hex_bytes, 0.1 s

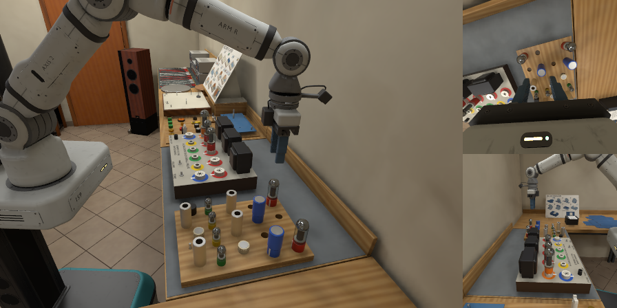R 121 298 557, 0 100 0, 9 0 -100, 41. Base. Camera 532, 1 48 88, 100 -3 0

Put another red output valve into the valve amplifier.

8858FD85D7FB8018539F8800800800
